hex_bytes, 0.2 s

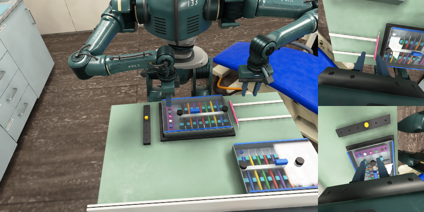R -14 665 661, 0 100 0, -3 0 100, 32. L 303 649 663, 0 100 0, -100 0 7, 32. Base. Camera 1647, -6 72 69, 100 8 0

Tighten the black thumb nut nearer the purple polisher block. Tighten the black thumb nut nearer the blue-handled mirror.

done
